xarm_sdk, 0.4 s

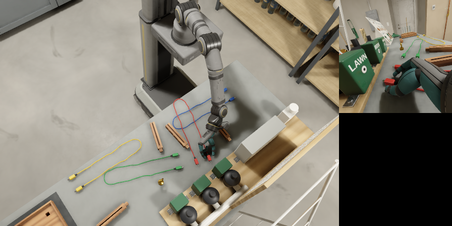R 627 -319 18, 79 -28 -55, -34 -94 0, 19, tips 13 17 104, 13 61 105, 5 36 62. Base. Camera 809 -771 1350, -32 30 -90, 63 78 4
arm.set_servo_cartesian([626.6, -319.3, 18.3, -179.7, -56.6, -20.0])
arm.set_gripper_position(200)
arm.move_thumb(12.8, 17.1, 104.3)
arm.move_index(13.1, 60.8, 105.3)
arm.move_middle(5.2, 36.4, 62.2)
base.move(0.0, 0.0, 0.0)

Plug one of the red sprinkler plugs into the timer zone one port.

arm.set_servo_cartesian([626.2, -319.9, 14.3, -179.7, -56.6, -20.0])
arm.move_thumb(12.9, 17.0, 104.3)
arm.move_index(13.0, 60.7, 105.5)
arm.move_middle(5.1, 36.4, 62.5)
base.move(0.1, 0.1, 0.0)
